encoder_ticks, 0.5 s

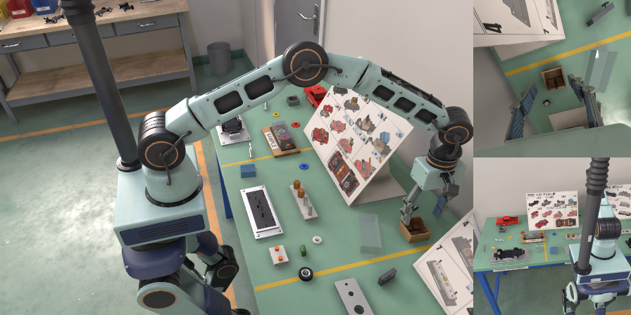R joints 2 62 -24 62 24 61 67, 656 -157 82, 0 -1 -100, -100 4 0, 77. Torso joints 384. Base. Camera 111 -692 835, 10 77 -63, 98 -20 -9
2069,2749,1772,2749,2316,2743,2807,77,384,0,0,2048

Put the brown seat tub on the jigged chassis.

2067,2777,1782,2771,2325,2694,2802,78,384,0,0,2048
